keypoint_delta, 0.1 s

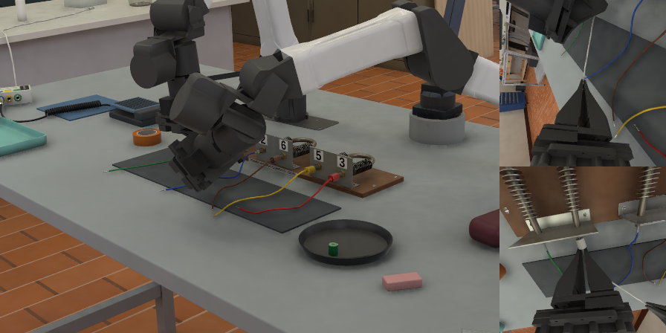R -78 449 1382, 9 100 -3, 70 -8 -71, 6. L -92 407 1219, -54 55 64, 60 78 -18, 1. Camera 1293, -1 33 94, 100 4 0

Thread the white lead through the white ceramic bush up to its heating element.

R503502503498501499498501499 L500500500498496501503503500
